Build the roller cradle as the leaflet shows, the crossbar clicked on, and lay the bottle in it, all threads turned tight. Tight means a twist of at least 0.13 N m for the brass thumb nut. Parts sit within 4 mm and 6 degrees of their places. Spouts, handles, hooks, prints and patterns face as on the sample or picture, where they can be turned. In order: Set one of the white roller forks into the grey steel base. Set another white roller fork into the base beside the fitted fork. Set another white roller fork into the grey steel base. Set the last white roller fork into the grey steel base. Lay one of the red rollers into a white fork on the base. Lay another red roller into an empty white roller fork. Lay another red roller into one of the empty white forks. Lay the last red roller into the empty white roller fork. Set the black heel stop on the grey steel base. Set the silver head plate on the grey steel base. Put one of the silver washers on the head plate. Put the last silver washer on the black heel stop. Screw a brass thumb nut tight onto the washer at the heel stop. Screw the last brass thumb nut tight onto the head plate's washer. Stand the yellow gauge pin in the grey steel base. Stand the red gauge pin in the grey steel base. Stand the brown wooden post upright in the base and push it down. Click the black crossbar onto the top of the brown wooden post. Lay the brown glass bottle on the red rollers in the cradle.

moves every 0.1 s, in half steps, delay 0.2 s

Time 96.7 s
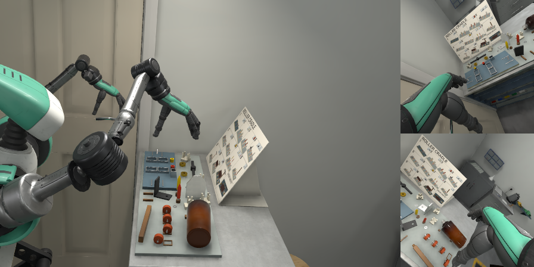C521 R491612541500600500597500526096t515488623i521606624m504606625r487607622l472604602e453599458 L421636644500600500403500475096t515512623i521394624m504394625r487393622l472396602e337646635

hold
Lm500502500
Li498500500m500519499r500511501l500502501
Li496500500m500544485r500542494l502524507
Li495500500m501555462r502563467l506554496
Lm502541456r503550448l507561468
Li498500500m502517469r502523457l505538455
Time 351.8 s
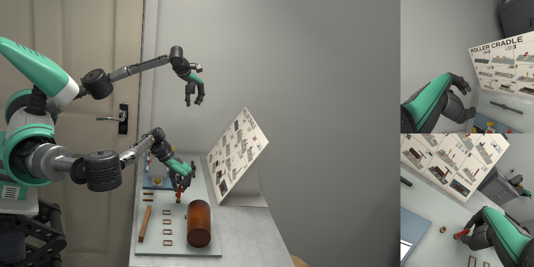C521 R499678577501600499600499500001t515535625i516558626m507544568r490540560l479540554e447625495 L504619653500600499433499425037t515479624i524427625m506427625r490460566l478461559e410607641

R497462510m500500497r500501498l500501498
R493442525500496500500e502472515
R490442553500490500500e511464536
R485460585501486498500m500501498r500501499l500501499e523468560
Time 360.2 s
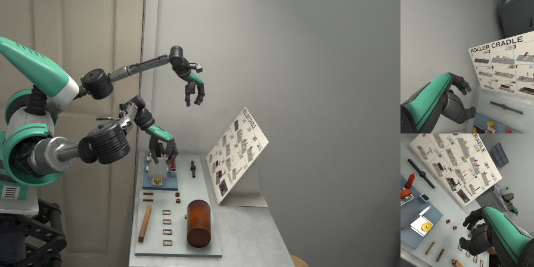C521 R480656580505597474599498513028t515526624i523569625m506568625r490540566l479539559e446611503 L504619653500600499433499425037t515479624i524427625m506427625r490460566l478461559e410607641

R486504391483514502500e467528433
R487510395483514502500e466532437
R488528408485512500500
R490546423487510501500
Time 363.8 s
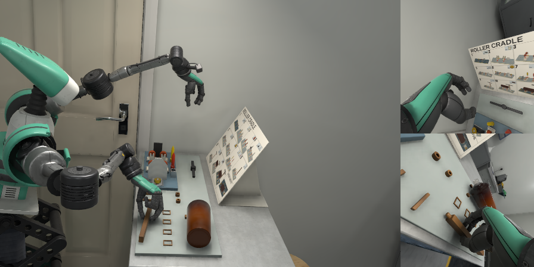C521 R474687543499590457600500497016t515532625i524566627m506561625r490540566l478539560e435631480 L504619653500600499433499425037t515479624i524427625m506427625r490460566l478461559e410607641

hold
Rt500500499i500489498m500500499
Ri500488498
Rt500499500
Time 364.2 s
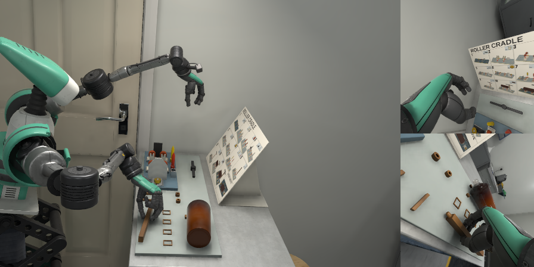C521 R475687543499591457600499497014t515532624i524561627m507561625r490540566l478539560e435631480 L504620653500600499433499425037t515479624i524427625m506427625r490460566l478461559e410607641

Rt501509498i498491497m500495499r500500499l501500499
Rt502520493i497487494m499491496r500500497l501500497
Rt503529488i496484492m499488494
Rt503527489r500500497l501500497
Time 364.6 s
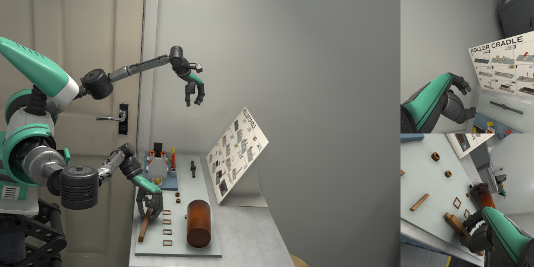C521 R475687543499591458600500497011t515533624i524558627m506558625r490540565l479539558e435631480 L504620653500600499433499425037t515479624i524427625m506427625r490460566l478461559e410607641

Ri497483493r500500497l501500498
Rr500500497l500500498
Rr500500497l500500498
R496502501
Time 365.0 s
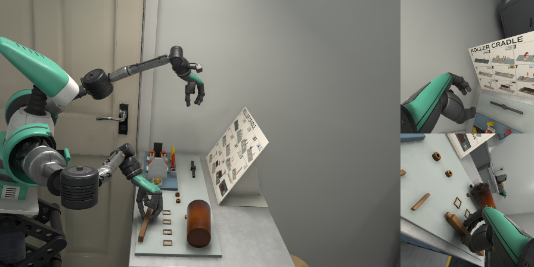C521 R474687543499590457600500497009t515534624i525558626m506558624r490540561l479539555e435631480 L504619653500600499433499425037t515479624i524427625m506427625r490460566l478461559e410607641

R496492501m499488495r500501497l500501498
R497480503
R503460513508498500500t503524491i495486495m500490496r500501498l500501498
R505448526517498498500t504519493i496489496m500492496r500501498
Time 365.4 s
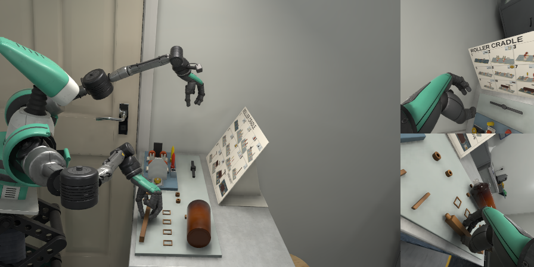C521 R474686543498590457600501497009t514534624i526557626m505559625r490541558l479540553e435631480 L504620653500600499433499425037t515479624i524427625m506427625r490460566l478461559e410607641

R507448541527498499500l500501499
R510456555533498501500r499501499l500501499
R513462559537498500500t504522492i497487495m500490496r499501499
R513466559539498500500t504524490i497485494m500489494r499502499
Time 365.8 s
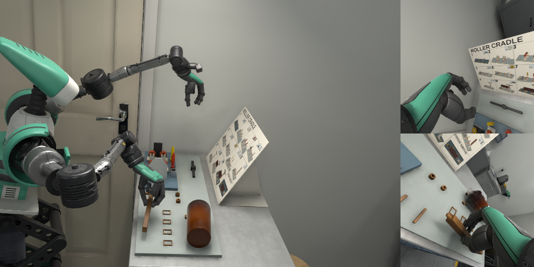C521 R476676552499596474600500499010t515533624i524558626m506559625r490542556l478541551e434629480 L504619653500600499433499425037t515479624i524427625m506427625r490460566l478461559e410607641

R513466559539496500500t504527489i496484494m499488494
R513466559539496500500
R512466561539498500500
R512468561539498500500
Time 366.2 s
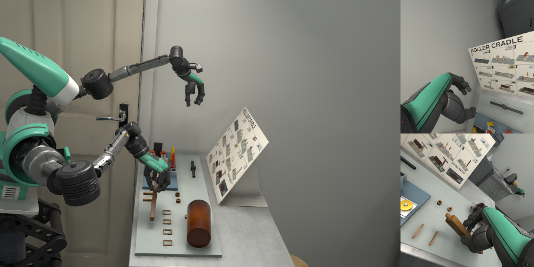C521 R479669565500600501600500501010t514534624i523558626m506558625r489543556l478542551e435628481 L504619653500600499433499425037t515479624i524427625m506427625r490460566l478461559e410607641

R511470559539498500500e501494504
R513470558539498500500e499492502
R513468559539498500500
R513468559537496500500
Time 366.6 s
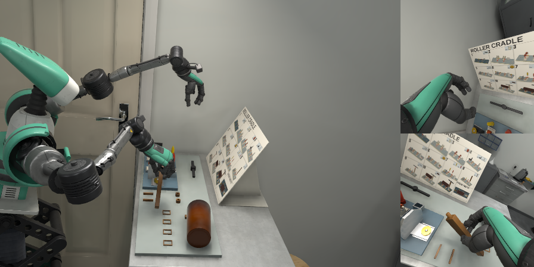C521 R482663579500596529600499502009t514534624i523558626m505558625r489543556l478542551e435627482 L504619653500600499433499425037t515479624i524427625m506427625r490460566l478461559e410607641

R512470561537496500500
R513472559539498500500
R513472559539498502500
R512470561539498502500
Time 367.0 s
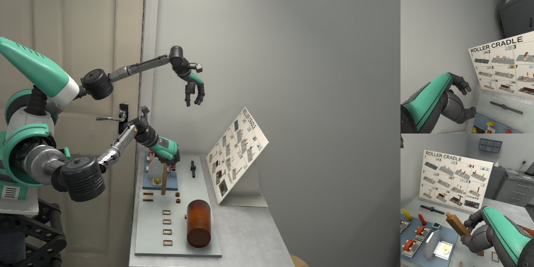C521 R485656593499584554600498504009t514534624i523558626m505558625r489543556l478542551e437626484 L504619653500600499433499425037t515479624i524427625m506427625r490460566l478461559e410607640

R512470561539498502500
R512472561539498502500
R512474561539498502500
R512476561539498502500e520498524
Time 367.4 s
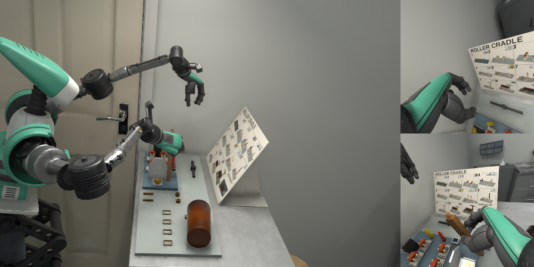C521 R488649607497567575600499505009t514534624i523558626m505558625r489543556l478542551e441626487 L504619653500600499433499425037t515479624i524427625m506427625r490460566l478461559e410607640

R512484555537498502500
R510498546531498500500
R505514528518500501500
R501520511508500500500
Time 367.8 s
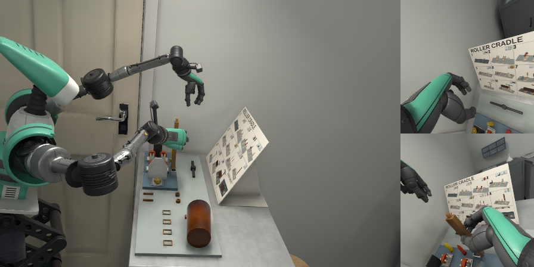C521 R491645619495546589600498507009t514534624i523558626m505558625r489543556l478542551e445628492 L504619653500600499433499425037t515479624i524427625m506427625r490460566l478461559e410607641

R499514502t504523491i498485494m500490495
Rt503519493i499488495m501492496
hold
Rm500492496
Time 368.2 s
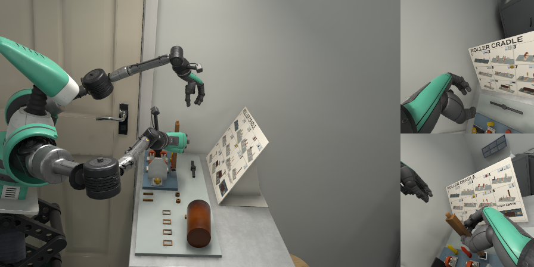C521 R491648620495542590600498507010t514534624i524558626m506558625r489543556l478542551e447630493 L504619653500600499433499425037t515479624i524427625m506427625r490460566l478461559e410607641

hold
hold
R501504498499502504500
R501506498496502505500
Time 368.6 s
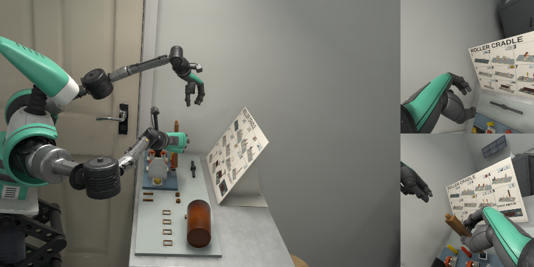C521 R491648620495542590600498507010t514534624i525557626m506559625r489543556l478542551e447630493 L504619653500600499433499425037t515479624i524427625m506427625r490460566l478461559e410607641

R501508498496504507500
R499508498496504507500
hold
R498500499499500502500
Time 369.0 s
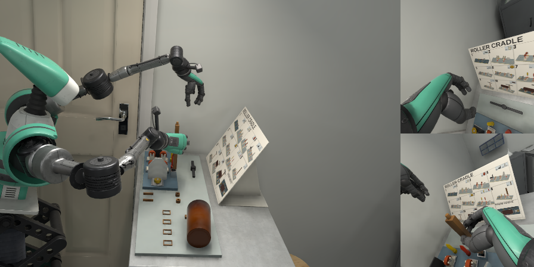C521 R491650620495544590600503504010t514534624i525557626m506559625r489543556l478542551e447629494 L504619653500600499433499425037t515479624i524427625m506427625r490460566l478461559e410607641

hold
hold
hold
R500504500
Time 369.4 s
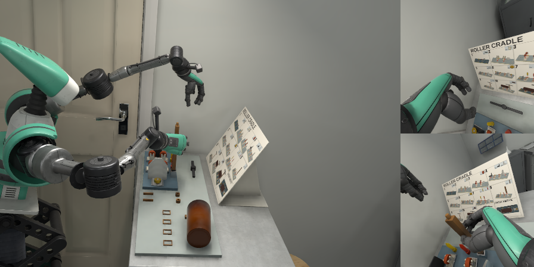C521 R491650620495544589600503504010t514534624i525557626m506559625r489543556l478542551e447629494 L504619653500600499433499425037t515479624i524427625m506427625r490460566l478461559e410607641

R502510501
R502512501t504519493i497489496m499491496
R500512500
R498508499498500501500
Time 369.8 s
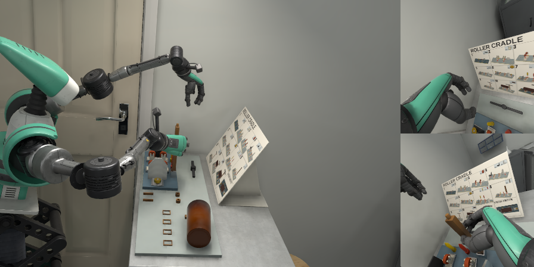C521 R491652620495544589600503504010t515534624i524558626m506559625r489543556l478542551e447630494 L504619653500600499433499425037t515479624i524427625m506427625r490460566l478461559e410607641

R498506499498500501500t504522492i497487495m499489495
Rt504524490i497486494m499488494
R499506502t505527489i497484494m499487494
hold
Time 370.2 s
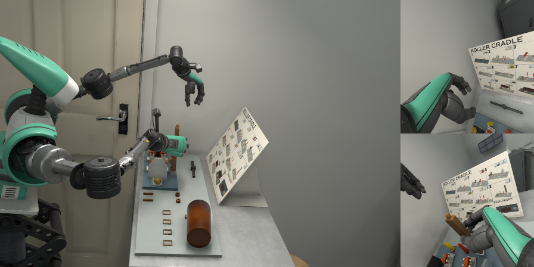C521 R491652620495545589600503504010t515534624i524558626m506559625r489543556l478542551e447630494 L504619653500600499433499425037t515479624i524427625m506427625r490460566l478461559e410607641

hold
R500508500
R500512500
R500514500
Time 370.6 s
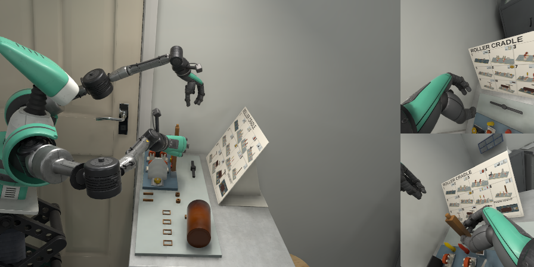C521 R491652620495545589600503504009t515534624i524557626m505558625r489543556l478542551e447630494 L504619653500600499433499425037t515479624i524427625m506427625r490460566l478461559e410607641

R498516499
hold
hold
hold
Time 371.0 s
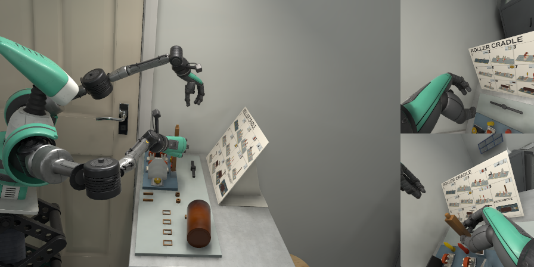C521 R491653620495544589600503504009t516534624i524557626m505558624r489543556l478542551e447631494 L504619653500600499433499425037t515479624i524427625m506427625r490460566l478461559e410607641

R501508502t501514495i498492497m500493497
R499502502t499500500i500499500m500499500
R499502502t500499500i500501500m500501500
Rt500499500i500502500m500502500
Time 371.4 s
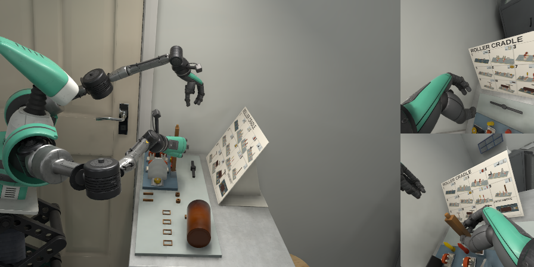C521 R491653620495545589600503504011t516533624i524558626m505559625r489543556l478542551e447631494 L504619653500600499433499425037t515479624i524427625m506427625r490460566l478461559e410607641

Rt500499500i500502500m500502500
Rt500498500i500503500m500503500
Rt500492500i499510499m500508500r500498504l500499503
Rt499493500i499509499m501507500r500499503
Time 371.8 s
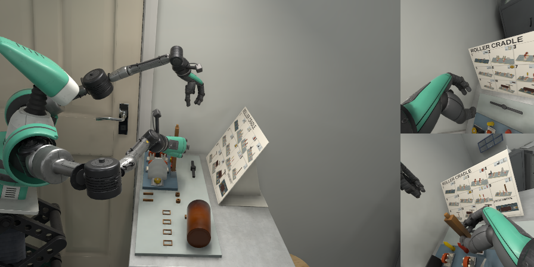C521 R491653620494545589600504504016t516530624i525560626m505561625r489543556l478542551e447631494 L504619653500600499433499425037t515479624i524427625m506427625r490460566l478461559e410607641

Rt499497500i499506499r500498507l501498506
Rr500500504
Rr500500504l500500503
Rr500500502l500500502
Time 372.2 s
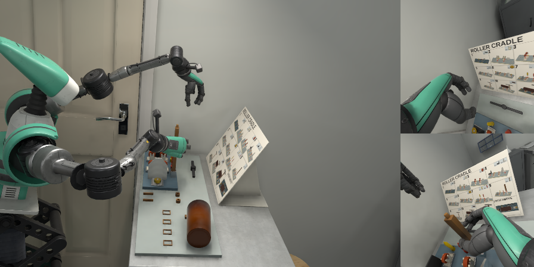C521 R491653620494545589600504504029t515525624i523569625m506568625r490541562l478539556e447630494 L504619653500600499433499425037t515479624i524427625m506427625r490460566l478461559e410606641

Rr500500502
hold
Rr500499501l501500501
Rl501500501
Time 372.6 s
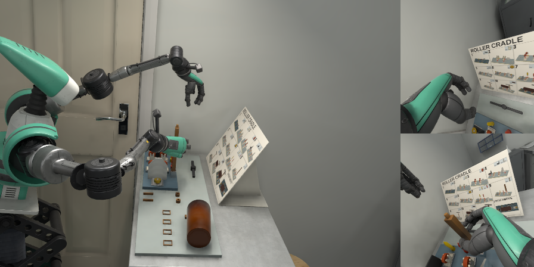C521 R491653620494545589600504504029t515525624i523569625m506568625r490542564l478539558e447630494 L504619653500600499433499425037t515479624i524427625m506427625r490460566l478461559e410607641

Rr500499501
R500490500
R500476500
R498450499e496476499
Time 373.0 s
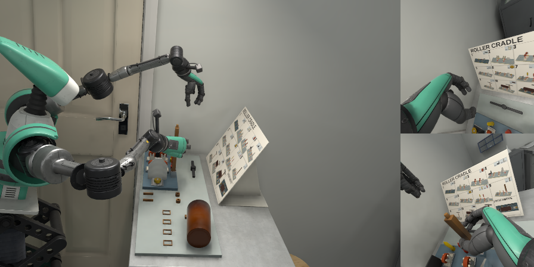C521 R491652620494545589600504504029t515525624i523569625m506568625r490540565l479539559e447630494 L504619653500600499433499425037t515479624i524427625m506427625r490460566l478461559e410607641

R498428499e493466502 Le502502492
R498412499e493462504
R498410501e494464507
R491422504
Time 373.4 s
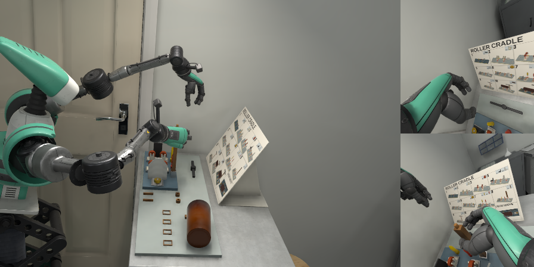C521 R491639620494545589600504504029t515525624i523569625m506568625r490540566l479539559e446624494 L504620653500600499433499425037t515479624i524427625m506427625r490460566l478461559e410607640

R476448506
R474480505
R478500504
R486514505
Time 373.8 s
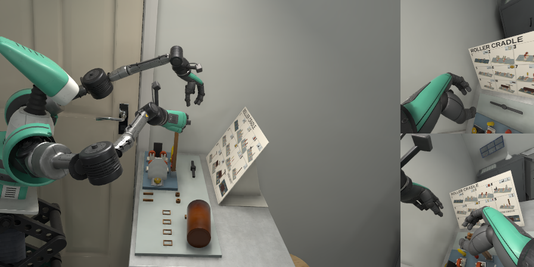C521 R487628621494545589600504504029t515525624i523569625m506568625r490540566l479539559e445620495 L504619653500600499433499425037t515479624i524427625m506427625r490460566l478461559e410606641

R493518502
R498518499
R498520499
R502526501m499501501
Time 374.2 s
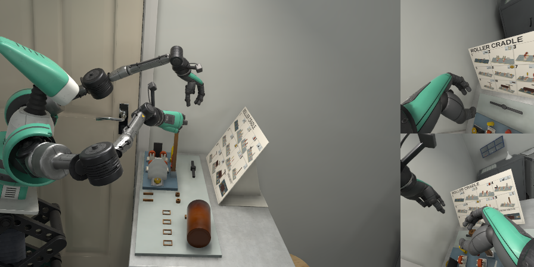C521 R485630621495545589600503504028t515525624i523569625m507567624r490540566l479539559e445621495 L504619653500600499433499425037t515479624i524427625m506427625r490460566l478461559e410606641

R504532501m499502502
R504536501
R503538503
R503542503
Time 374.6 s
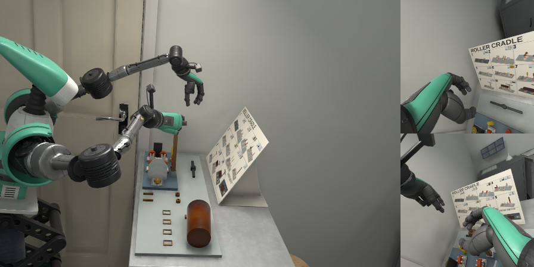C521 R485631621495544590600501505028t515525624i523569625m508567624r490540566l479539559e445622494 L504619653500600499433499425037t515479624i524427625m506427625r490460566l478461559e410606641

R503546503m497503503
R505550504
R505550504m496502503
R505552504m495500502
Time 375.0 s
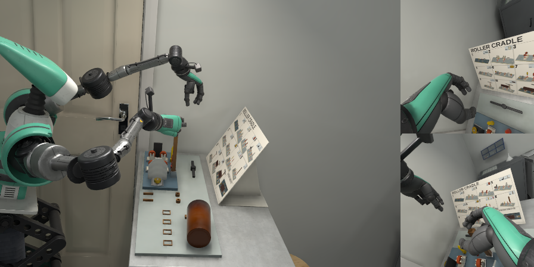C521 R485633621496544590600500505029t515525624i523569625m510570625r490540566l479539559e446624494 L503619653500600499433499425037t515479624i524427625m506427625r490460566l478461559e410606641

R505550504e503506503
R505550504m494498501e502502501
R503546503
R503544503m493497500
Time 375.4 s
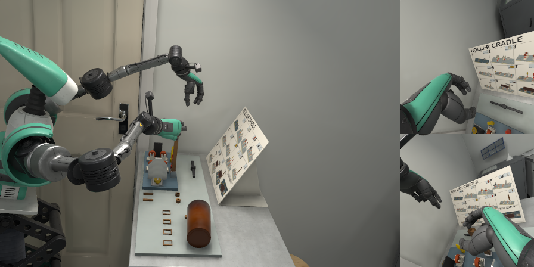C521 R485637621496543590600500505030t515525624i523569625m509571626r490540566l479539559e446624494 L503619653500600499433499425037t515479624i524427625m506427625r490460566l478461559e410607641

Rm493496500
hold
Rm493495500
Rm493495500
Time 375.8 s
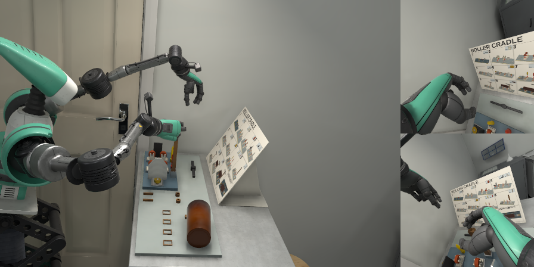C521 R485637621496543590600499505030t515525624i523569625m509571626r490540566l479539559e445624494 L503619653500600499433499425037t515479624i524427625m506427625r490460566l478461559e410606641

Rm493494500
Rm493494500
R505542504m493494500
R505536504m493495500
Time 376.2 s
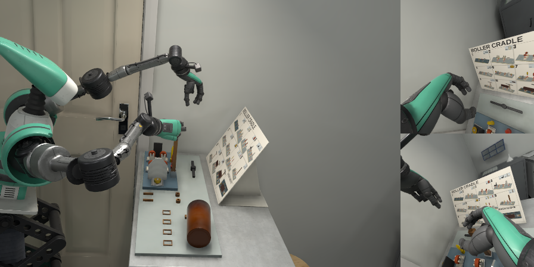C521 R485636621496543590600498505029t515525624i523569625m507569625r490540566l479539559e445624494 L503619653500600499433499425037t515479624i524427625m506427625r490460566l478461559e410607641

R505528504
R503520503
R503510503m495497500
R501502502m497499501
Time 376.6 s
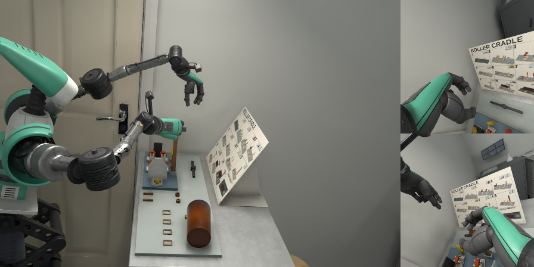C521 R486635621496544590600500505027t515525624i523569625m504566625r490540566l479539559e445624494 L504619653500600499433499425037t515479624i524427625m506427625r490460566l478461559e410607641

R499492502m498501501
R499484502m499503501
R499480502m500503501
Rm504503500
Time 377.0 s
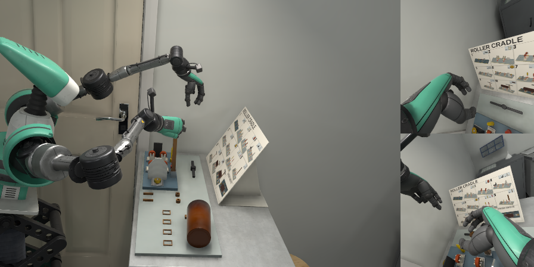C521 R486633621495545589600503504027t515525624i523569625m501565625r490540566l479539559e446622495 L504619653500600499433499425037t515479624i524427625m506427625r490460566l478461559e410607640

R498496499m505502500
hold
hold
hold
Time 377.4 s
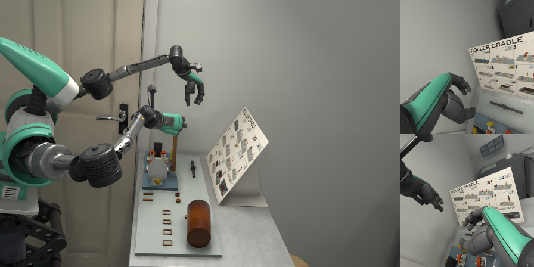C521 R485632621494545589600504504028t515525624i523569625m505568626r490540566l479539559e445622495 L504619653500600499433499425037t515479624i524427625m506427625r490460566l478461559e410606640

hold
hold
R502502501
hold
R500502500
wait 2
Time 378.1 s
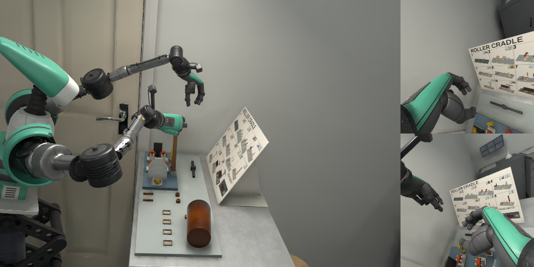C521 R486632621494545589600504504029t515525624i523569625m506568626r490540566l479539559e446622495 L504619653500600499433499425037t515479624i524427625m506427625r490460566l478461559e410606640

Rt500496500i500503500m500504500
hold
hold
hold
hold
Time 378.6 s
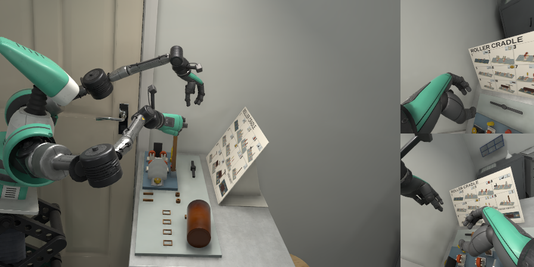C521 R486632621494545589600504504036t515521624i523572625m506572626r490540566l479539559e446622495 L504619653500600499433499425037t515479624i524427625m506427625r490460566l478461559e410606641

R500500500
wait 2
R501500502498500499500 L498496501
R505502505494500498500 L493490504
R509506511488500499500 L483478508500502500500
R517510521478498498500e511470536 L469460516
R523512531468498497500 L454442523500502500500
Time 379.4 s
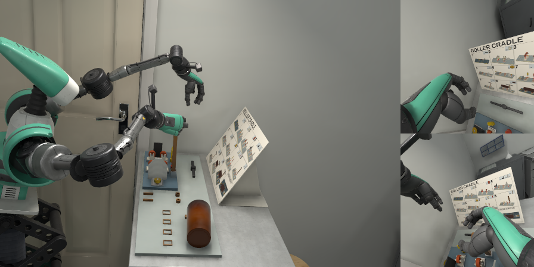C521 R487632622495548588600503504036t515521624i523572625m506572626r490540566l479539559e446621497 L503618654500600499433499426037t515479624i524427625m506427625r490460566l478461559e409604644

R526514534462500496500 L443430526
R527516537462500496500 L439422527498504499500
R528518535462498496500 L436418528
R530518535462498496500 L436418528499504502500
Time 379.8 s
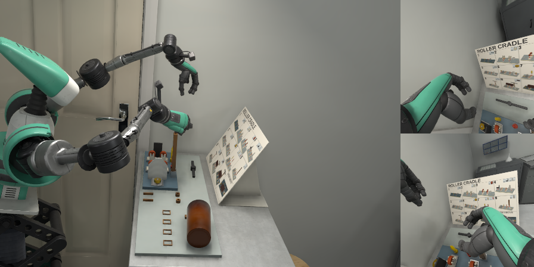C521 R492636627495567574600503504036t515521624i523572625m506572626r490540566l479539559e450613509 L494606659500600499432499427037t515479624i524427625m506427625r490460566l478461559e401596654

R529518537460500495500 L436420528
R529520537460500495500e500470591 L441424527500502500500
R529522537462500496500e499480595 L445432526500502500500
R529524537462500494500e496490596 L455444521
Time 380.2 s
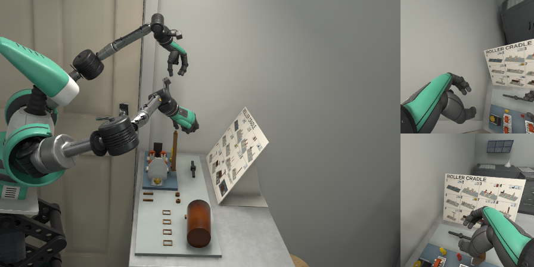C521 R498641634495585552600503505036t515521624i523572625m506572626r490540566l479539559e452607527 L481589665500600499430499428037t515479624i524427625m506427625r490460566l478461559e395590656

R529534537462500494500e493500600 L470462512
R527544537462498494500 L484478506500502500500
R528558535464498494500
R525570532468500495500
